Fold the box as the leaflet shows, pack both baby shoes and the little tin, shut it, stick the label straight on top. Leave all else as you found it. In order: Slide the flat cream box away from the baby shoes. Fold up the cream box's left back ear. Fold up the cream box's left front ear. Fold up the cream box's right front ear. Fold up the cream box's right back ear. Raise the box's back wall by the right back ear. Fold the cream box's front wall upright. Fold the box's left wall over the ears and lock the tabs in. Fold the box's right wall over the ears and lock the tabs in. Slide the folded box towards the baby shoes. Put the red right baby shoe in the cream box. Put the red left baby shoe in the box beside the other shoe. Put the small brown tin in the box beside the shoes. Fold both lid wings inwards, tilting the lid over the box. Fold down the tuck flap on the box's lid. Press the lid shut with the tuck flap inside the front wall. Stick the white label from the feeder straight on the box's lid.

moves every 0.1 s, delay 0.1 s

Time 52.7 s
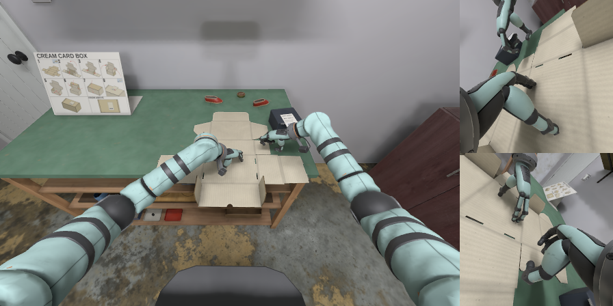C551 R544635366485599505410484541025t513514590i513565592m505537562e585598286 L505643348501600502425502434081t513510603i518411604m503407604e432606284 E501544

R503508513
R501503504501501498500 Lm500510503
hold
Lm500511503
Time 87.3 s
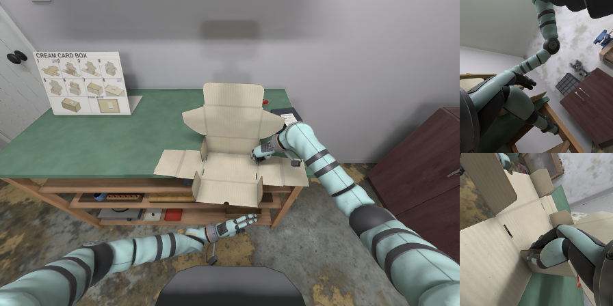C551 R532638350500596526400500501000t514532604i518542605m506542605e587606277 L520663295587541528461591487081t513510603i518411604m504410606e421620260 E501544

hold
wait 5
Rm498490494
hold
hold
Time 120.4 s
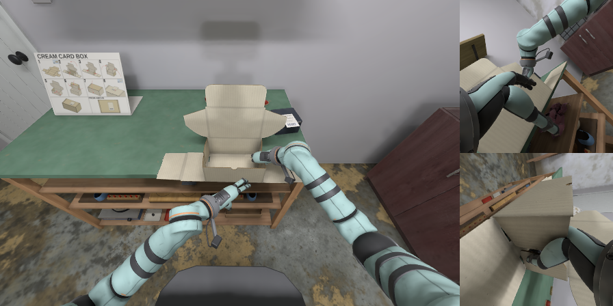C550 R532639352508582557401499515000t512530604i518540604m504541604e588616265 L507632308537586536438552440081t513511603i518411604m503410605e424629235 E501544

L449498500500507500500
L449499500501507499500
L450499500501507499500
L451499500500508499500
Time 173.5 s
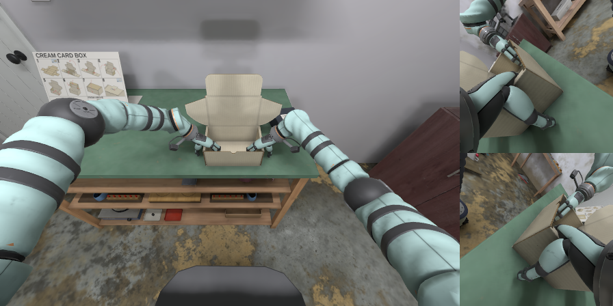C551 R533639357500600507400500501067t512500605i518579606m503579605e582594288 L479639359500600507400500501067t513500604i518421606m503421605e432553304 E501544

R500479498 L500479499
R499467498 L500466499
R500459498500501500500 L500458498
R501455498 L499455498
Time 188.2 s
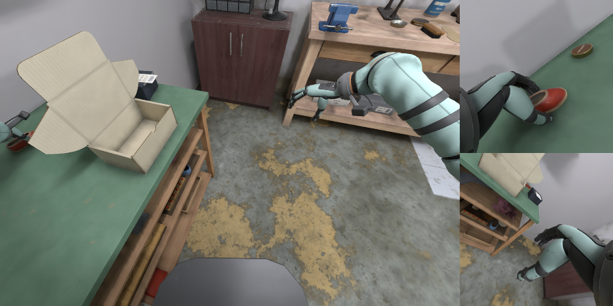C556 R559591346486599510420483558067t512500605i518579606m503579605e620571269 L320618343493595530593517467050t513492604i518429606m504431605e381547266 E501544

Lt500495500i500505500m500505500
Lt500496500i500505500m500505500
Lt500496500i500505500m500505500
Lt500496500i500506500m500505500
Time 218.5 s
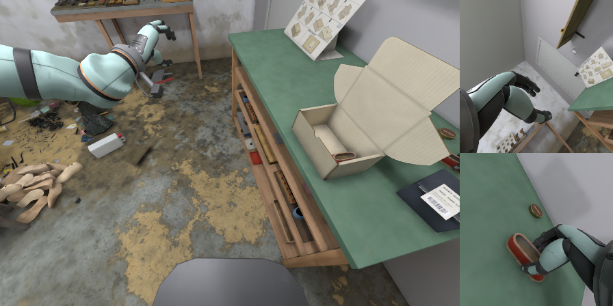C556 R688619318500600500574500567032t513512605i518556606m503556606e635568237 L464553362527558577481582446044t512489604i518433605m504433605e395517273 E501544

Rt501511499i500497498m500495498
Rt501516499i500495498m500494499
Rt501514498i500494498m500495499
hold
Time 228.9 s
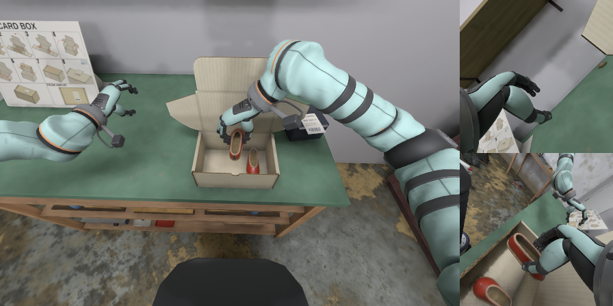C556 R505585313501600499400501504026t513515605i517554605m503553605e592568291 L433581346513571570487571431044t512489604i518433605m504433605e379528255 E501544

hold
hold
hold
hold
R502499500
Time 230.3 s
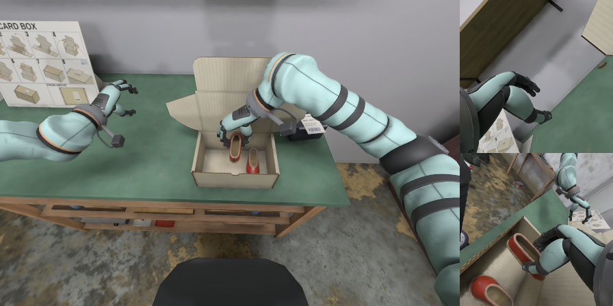C556 R506592315500600500400500503026t512515604i517554605m503553605e592573290 L432581346513571570487571431044t512489604i518433605m504433605e378528255 E501544

R501537500
R501532499
R501527499
R501521499
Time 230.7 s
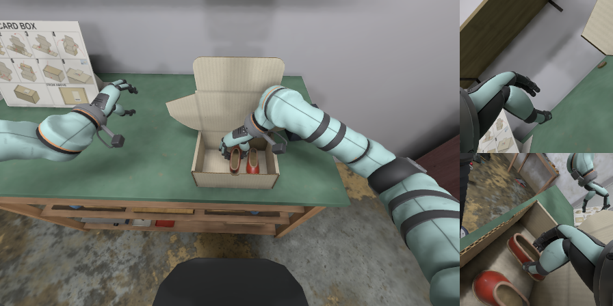C556 R506609316500600500400500503026t512515604i517554605m503553605e591585285 L432581346513571570487571431044t512489604i518433605m504433605e378528255 E501544

R500514499
R501510499
R501509499
hold
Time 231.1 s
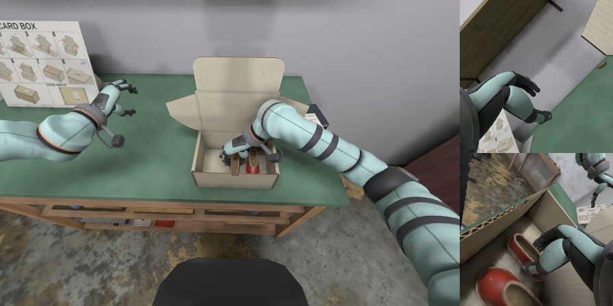C556 R506617316500600500400500503026t512515604i517554605m503553605e590590282 L432581346513570570487571431044t512489604i518433605m504433605e378528255 E501544

R501500499
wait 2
Rt500508499i500497499m500496498
Rt500503500i500499500m500498500
Rt500499500i500501500m500501500
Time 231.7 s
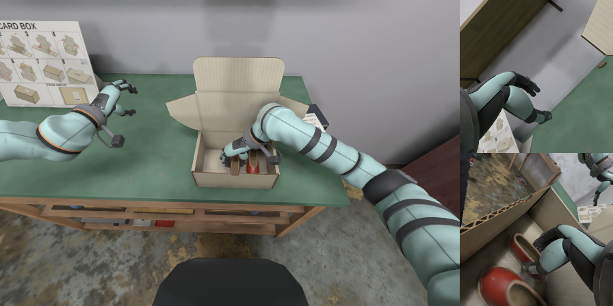C556 R506618316500600500400500503026t512515604i517554605m503553605e590591282 L432581346513570570487571431044t512489604i518433605m504433605e378528255 E501544

Rt500499500i500501500m500501500
Rt500498500i500502500m500502500
Rt500498500i500503500m500502500
Rt500495500i500507500m500507500
Rt500494500i500511500m500512500
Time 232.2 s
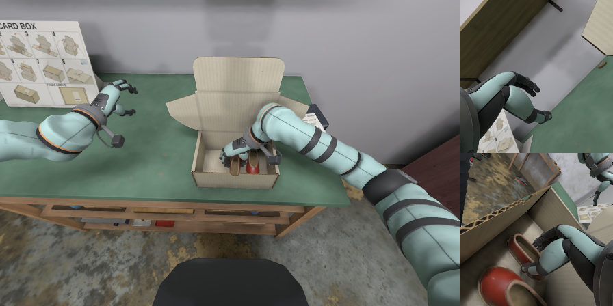C556 R506618316500600500400500503032t512512605i518556605m503556605e590591282 L432581346513570570487571431044t512489604i518433605m504433605e378528255 E501544

Rt500497500
Rt501501500
Rt501503500
hold
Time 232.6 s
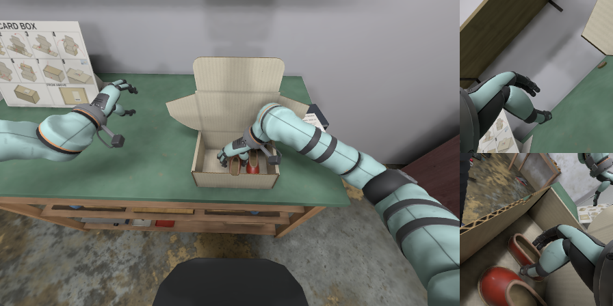C556 R506618316500600500400500503046t513509605i518567605m503568605e590591282 L432581346513570570487571431044t512489604i518433605m504433605e378528255 E501544

Rt500502500
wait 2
R500491499
R500482499
R500473499
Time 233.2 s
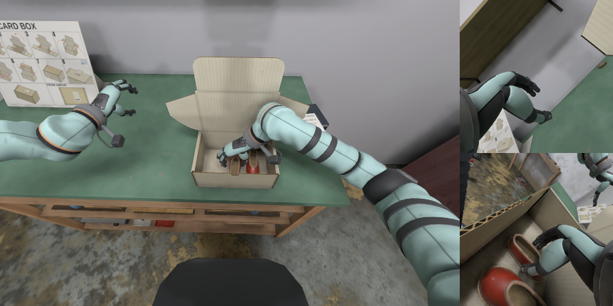C556 R506617316500600500400500503044t513511605i518567605m503568605e590590282 L432581346513571570487571431044t512489604i518433605m504433605e378528255 E501544

R500466498
R501458498e500477512
R503451498500501501500e501473512
R512454496501504502500e512474506
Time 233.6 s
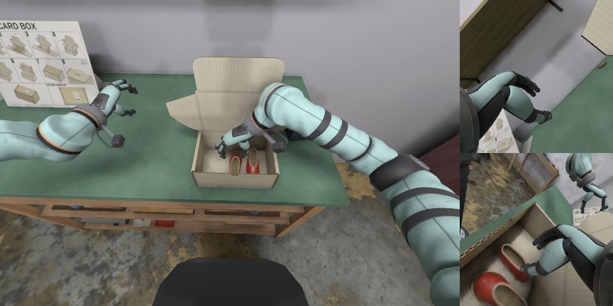C556 R506602316500600500400500503044t513511605i518567605m503568605e591581287 L432581346513570570487571431044t512489604i518433605m504433605e378528255 E501544

R523461493502508503500e524480496
R535476488503512504500e537492482
R544490486505515505500e545502468
R547497488505516506500e546506461
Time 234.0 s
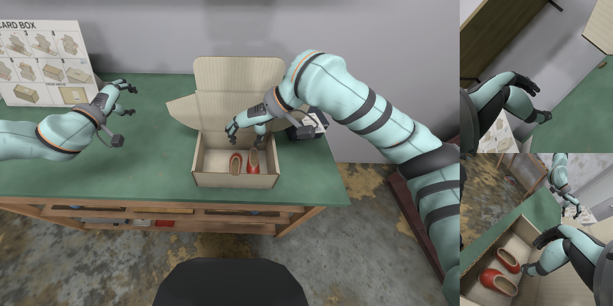C556 R515586313496600504401496515044t513511605i518567605m503568605e602572285 L433581346513570570487571431044t512489604i518433605m504433605e379528254 E501544

R546499491505516506500e542505457
R544500495505516505500e537504456
R543500499505517505500e531503455
R541501503505517505500e526504456
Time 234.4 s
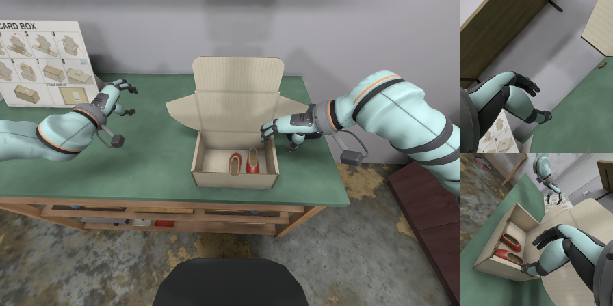C556 R534585310490598514409485538044t513511605i518567605m503568605e621574266 L432581346513570570487571431044t512489604i518433605m504433605e378528255 E501544

R540501506505516505500e520505459
R540501508505516505500e515507461
R539501510505517505500e510509464
R538501511505517505500e505512468
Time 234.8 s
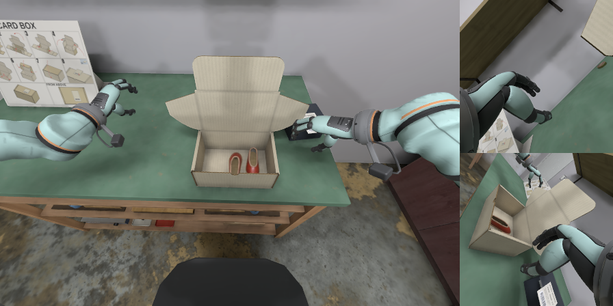C556 R552586313486596525423474558044t513511605i518567605m503568605e630576247 L432581346513571570487571431044t512489604i518433605m504433605e378528255 E501544

R537502513506517505500
R537503515506517505500
R536503517505517505500
R536503519505517505500
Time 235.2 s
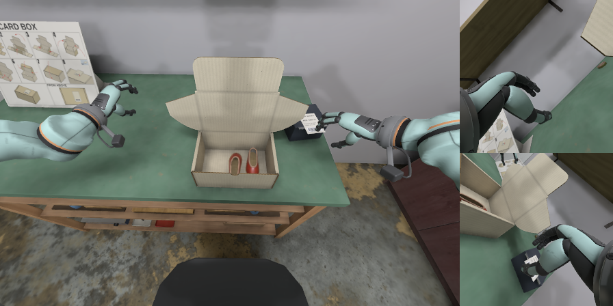C556 R569587319486592536442462573044t513511605i518567605m503568605e632582234 L432581346513570570487571431044t512489604i518433605m504433605e378528255 E501544

R535503521506517506500
R534504523506517506500e487526499
R533504525506517505500e485526504
R532504526506517505500e484524508
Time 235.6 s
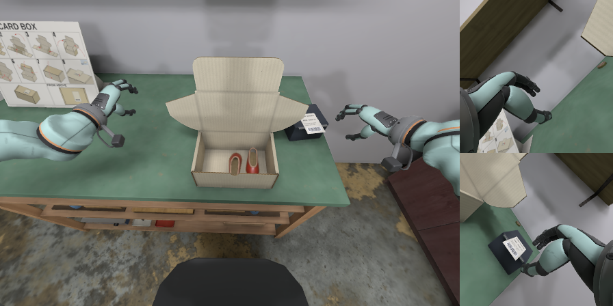C556 R584588329488588547466452581044t513511605i518567605m503568605e628590230 L432581346513571570487571431044t512489604i518433605m504433605e378528255 E501544

R530504525505517505500
R523504519504514504500
R516502513503509502500
R508500507502505501500
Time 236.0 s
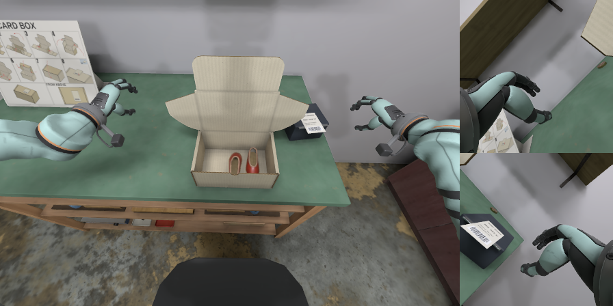C556 R598590340494583555490444582044t513511605i518567605m503568605e622599233 L432581346513571570487571431044t512489604i518433605m504433605e378528255 E501544

hold
hold
hold
hold
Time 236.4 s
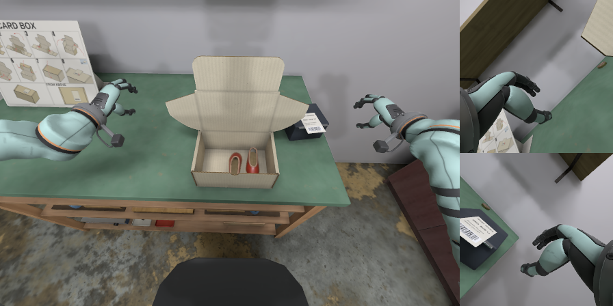C556 R600591341495582557493443582044t513511605i518567605m503568605e621600234 L432581346513570570487571431044t512489604i518433605m504433605e378528255 E501544

hold
R499498499
hold
R499499499
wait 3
B499496502
B497490507
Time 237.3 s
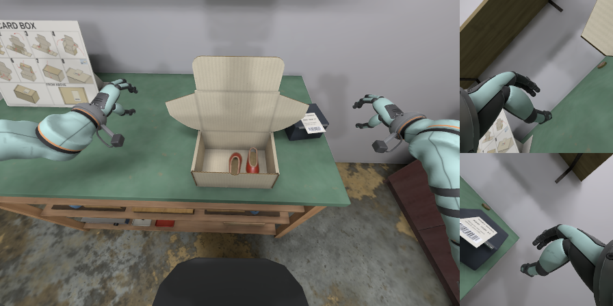C556 R599591341495582557493443582044t513511605i518567605m503568605e621600234 L432581346513571570487571431044t512489604i518433605m504433605e378528255 E501544

B495484513
B493477517
B492470522
B490464526
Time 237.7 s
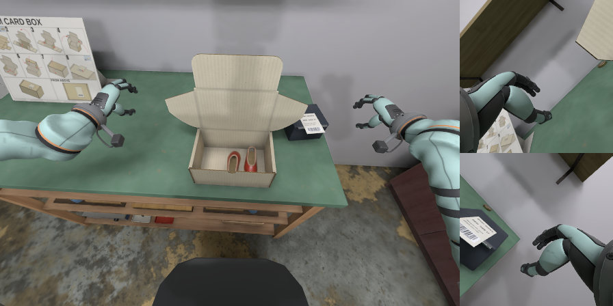C556 R600590341496582557493443582044t513511605i518567605m503568605e622600233 L433581346513570570487571431044t512489604i518433605m504433605e379528254 E501544

B489458530
B488453535
B486448539
B485444541
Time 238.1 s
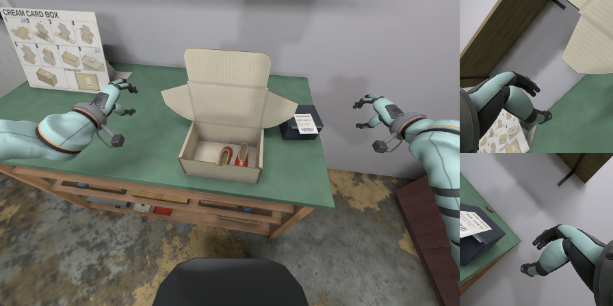C556 R600590341495582557493443582044t513511605i518567605m503568605e621600234 L433581346513570570487571431044t512489604i518433605m504433605e379528255 E501544

B485440543
B484437546
B483434548
B483433549
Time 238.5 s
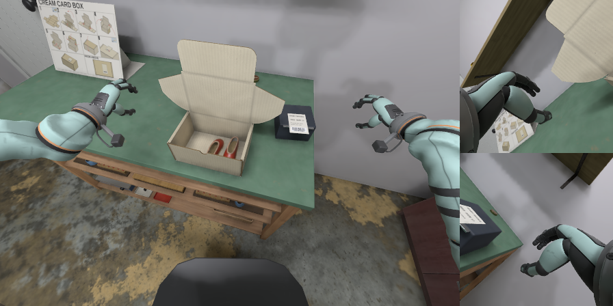C556 R599591342495582557493443582044t513511605i518567605m503568605e621600234 L433581346513570570487571431044t512489604i518433605m504433605e379528255 E501544

B483432550
B483431550
B483432550
B483433549
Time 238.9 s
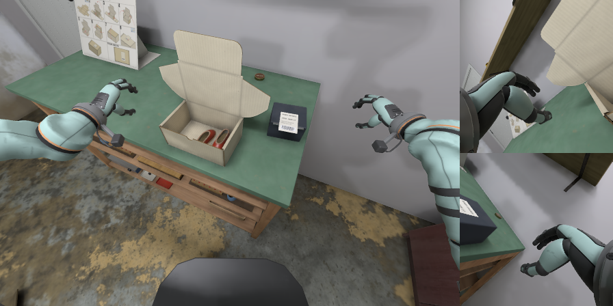C556 R599591342495582557493443582044t513511605i518567605m503568605e621600234 L432581346513570570487571431044t512489604i518433605m504433605e378528255 E501544

B484435547
B485438545
B485441543
B485445541
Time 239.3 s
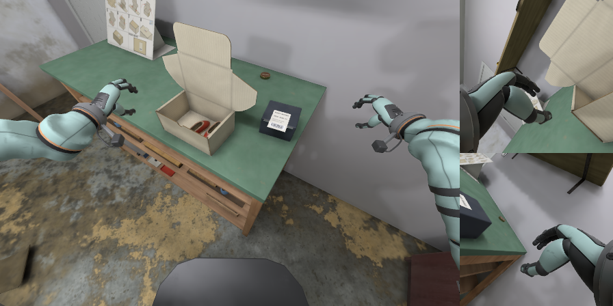C556 R599591342495582557493443582044t513511605i518567605m503568605e620600235 L432581346513570570486571431044t512489604i518433605m504433605e378528256 E501544

B487449538
B488454534
B489460529
B491466525
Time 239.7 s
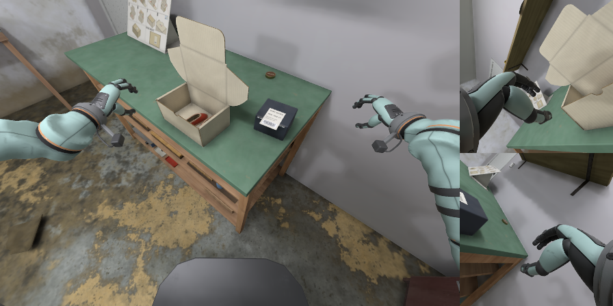C556 R599591342495582557493443582044t513511605i518567605m503568605e620600235 L432580346513570570486571431044t512489604i518433605m504433605e378528255 E501544

B492472521
B494478516
B496485511
B498492506
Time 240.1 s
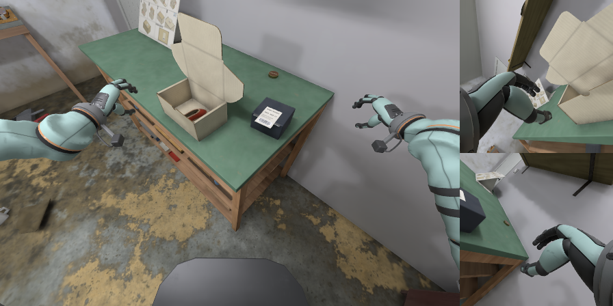C556 R599591342495582557493443582044t513511605i518567605m503568605e620600234 L432581346513570570486571431044t512489604i518433605m504433605e377528255 E501544

B499496504
B502494509
B505487520
B508479532
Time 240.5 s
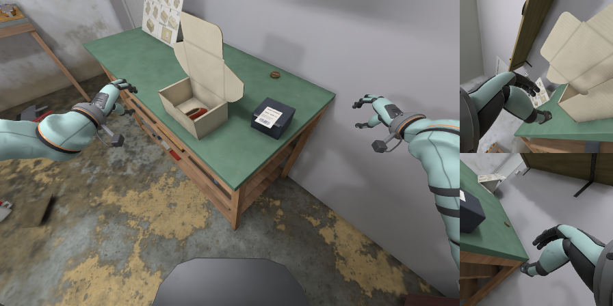C556 R599590342495582557493443582044t513511605i518567605m503568605e621600234 L432581346513570570487571431044t512489604i518433605m504433605e379528255 E501544

B511473542
B514467551
B516461559
B518457566
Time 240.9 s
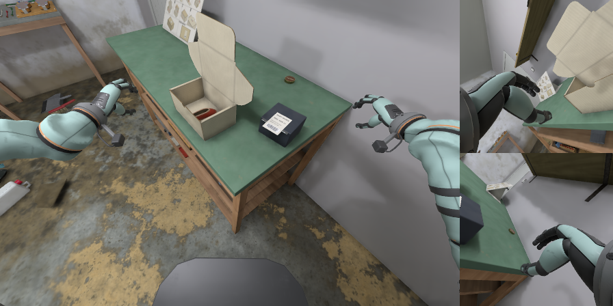C556 R599591342495582557493443582044t513511605i518567605m503568605e621600235 L433581346513570570487571431044t512489604i518433605m504433605e378528256 E501544

B519455571
B520453575
B521451577
B521451576
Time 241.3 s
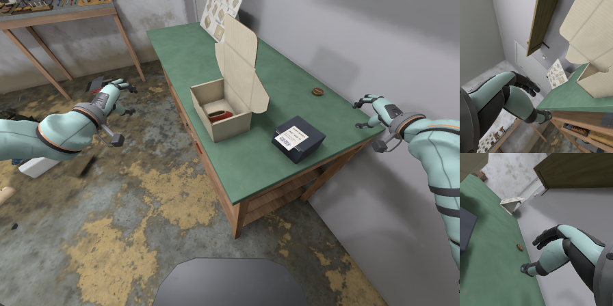C556 R599591342495582557493443582044t513511605i518567605m503568605e621600235 L432581346513570570487571431044t512489604i518433605m504433605e378528255 E501544

B520452574
B519455570
B518458565
B516462558
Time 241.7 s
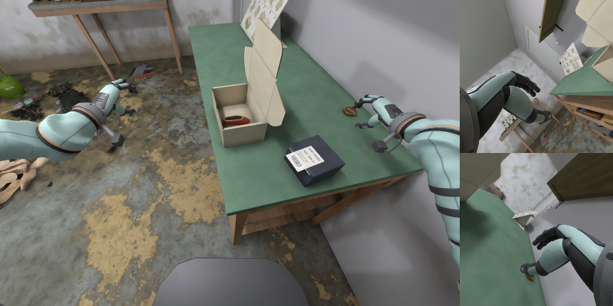C556 R599591342495582557493443582044t513511605i518567605m503568605e620600234 L432581346513571570486571431044t512489604i518433605m504433605e377528255 E501544

B513468550
B510474541
B508480531
B505487520
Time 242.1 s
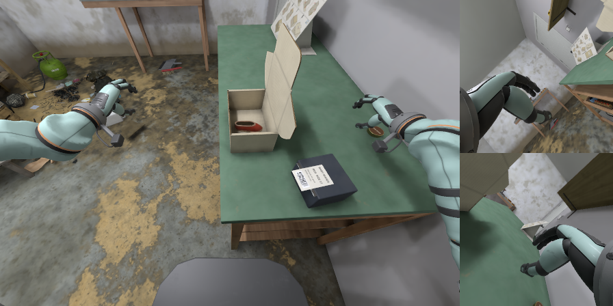C556 R599591341495582556493443582044t513511605i518567605m503568605e620600234 L432581346513571570486571431044t512489604i518433605m504433605e377528254 E501544

hold
hold
hold
hold
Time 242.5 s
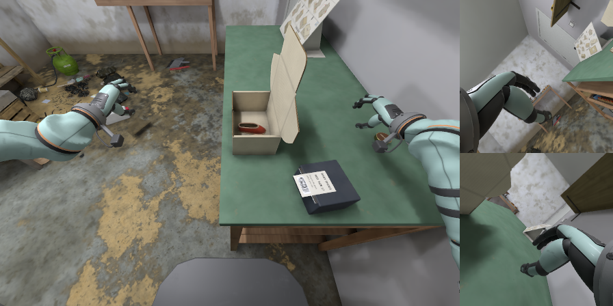C556 R599591341495582557493443582044t513511605i518567605m503568605e620600234 L432581346513571570487571431044t512489604i518433605m504433605e377528254 E501544

hold
hold
hold
hold
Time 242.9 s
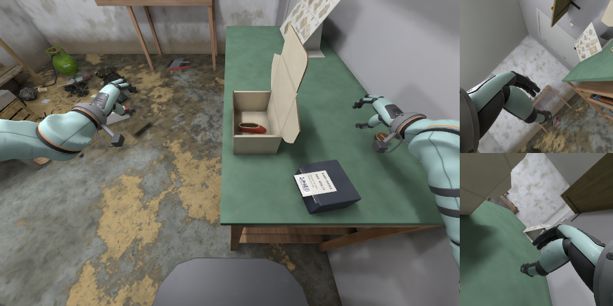C556 R599591341495582557493443582044t513511605i518567605m503568605e621600234 L432581346513571570487571431044t512489604i518433605m504433605e378528255 E501544

hold
R504500499498504501500t500495500i500505500m500505500
R510502500496509502500t500490500i500511500m500511500
R515503501495512503500t500487500i500513500m500513500
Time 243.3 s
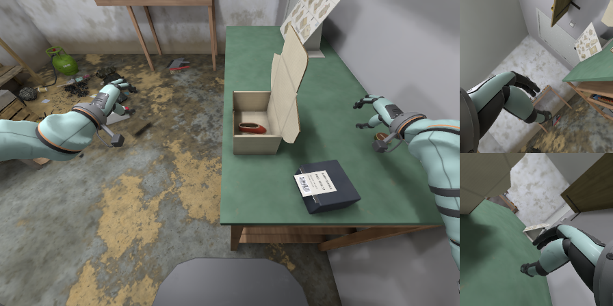C556 R600591341496583556495444583046t513510605i518568605m503569605e621600234 L432581346513570570487571431044t512489604i518433605m504433605e378528255 E501544

R517504501494514504500
R518504501493516504500i500505500
R518504501493516504500
R518504500493516504500
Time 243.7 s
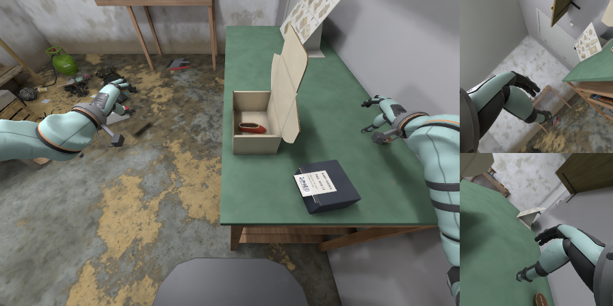C556 R607593342502588548516453587071t513498605i518581605m503581605e618602238 L432581346513571570487571431044t512489604i518433605m504433605e378528255 E501544

R519504501493516504500
R518504501493516504500
R518504501493516504500
R518504501494516504500
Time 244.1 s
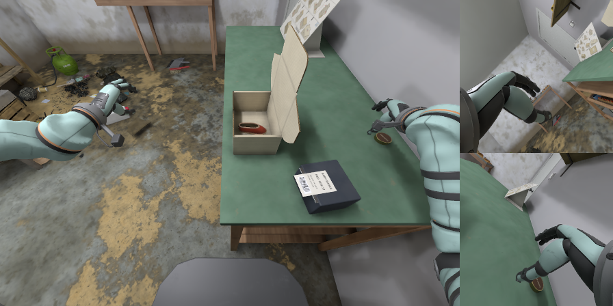C556 R616596342506593537540464584072t513497605i518582606m503581605e616602244 L432581346513571570487571431044t512489604i518433605m504433605e378528255 E501544

R519505501494516504500
R519505501493515504500
R518504501493515504500
R519504501493516504500
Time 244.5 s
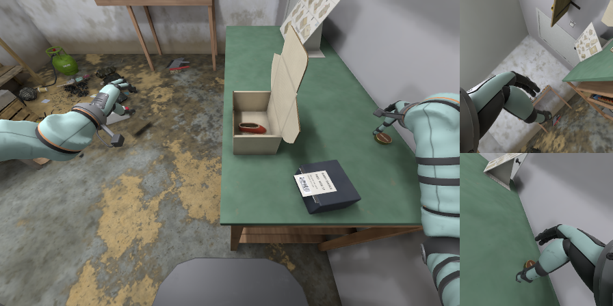C556 R624599343507596525561476575072t513497605i518582606m503581605e614601250 L432581346513571570487571431044t512489604i518433605m504433605e378528255 E501544

R519504501493516504500
R519505501493516504500
R519505501493516503500
R519504501493515503500
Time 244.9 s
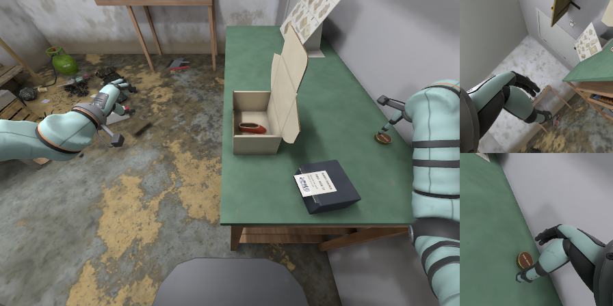C556 R633602344505599513579488560072t513497605i518582606m503581605e610599259 L432581346513571570487571431044t512489604i518433605m504433605e378528255 E501544

R518504501493515504500
R515503500494513503500
R512502500496510502500
R506500499498505501500
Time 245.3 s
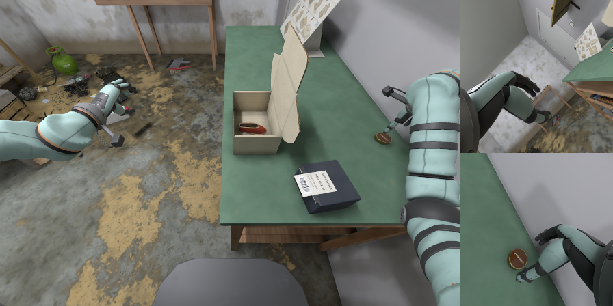C556 R641605344501600502591498541072t513497605i518582606m503581605e607594267 L432581346513571570487571431044t512489604i518433605m504433605e378528254 E501544

R501499499
hold
R500498499
R500499499
R500505499
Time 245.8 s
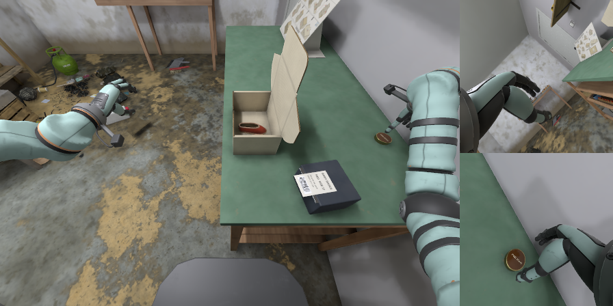C556 R642605344500600500593500537072t513497605i518582606m503581605e607593269 L432581346513570570487571431044t512489604i518433605m504433605e378528254 E501544

R499511500
R499516500
R499519500
R499519500
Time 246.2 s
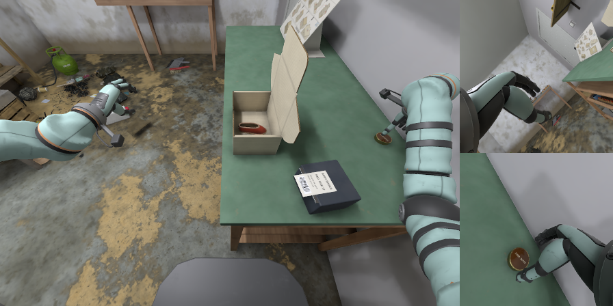C556 R642610344500600500593500537072t513497605i518582606m503581605e607594267 L432581346513571570487571431044t512489604i518433605m504433605e378528254 E501544

R500517499
R500514498
R500510499
R500505499
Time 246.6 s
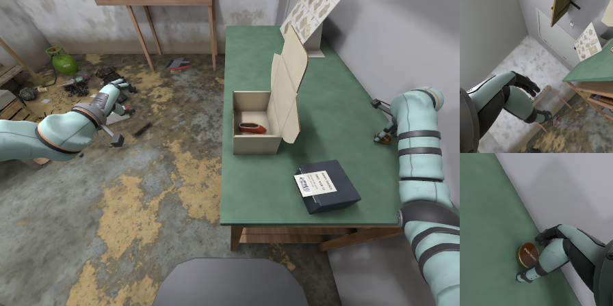C556 R642619345500600500593500537072t513497605i518582606m503581605e607597265 L432581346513571570487571431044t512489604i518433605m504433605e378528254 E501544

hold
hold
hold
Rt500504500i500496500m500495500
hold
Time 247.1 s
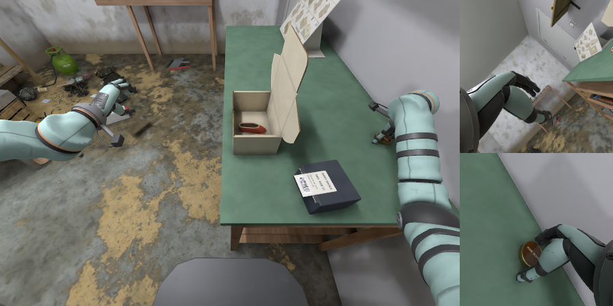C556 R642620345500600500593500537072t513497605i518582606m503581605e607597265 L432581346513571570487571431044t512489604i518433605m504433605e378528254 E501544

Rt500504500i500496500m500495500
Rt500504500i500496500m500495500
Rt500504500i500496500m500495500
Rt500504500i500496500m500495500
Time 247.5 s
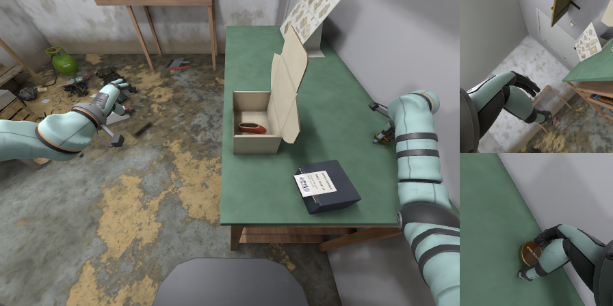C556 R642620345500600500593500537060t513502605i518576606m503575605e607597265 L432581346513571570487571431044t512489604i518433605m504433605e378528254 E501544

Rt500504500i500496500m500495500
Rt500504500i500496500m500495500
Rt500504500i500496500m500495500
Rt500504500i500496500m500495500
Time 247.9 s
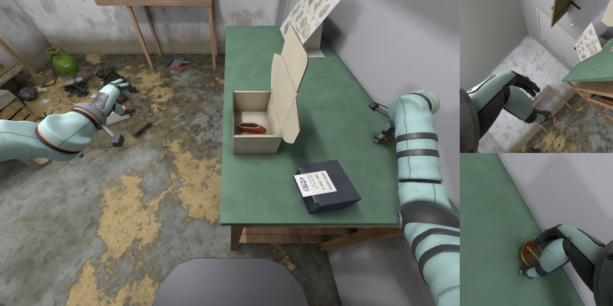C556 R642620345500600500593500537051t513507605i517571606m503569605e607597265 L432581346513571570487571431044t512489604i518433605m504433605e378528254 E501544

Rt500504500i500496500m500495500
Rt500499500i500496500m500499500
Ri500495500
Rt500502500i500499500m500498500
Rt500509499i500498499m500497499
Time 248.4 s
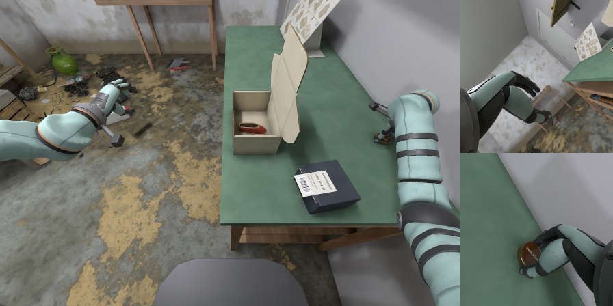C556 R642620345500600500593500537047t513507605i517567606m503566606e607597265 L432581346513571570487571431044t512489604i518433605m504433605e378528255 E501544

Rt500513499i500496499m500496499
Rt500511499
Rt500510499i500493499m500494499
hold
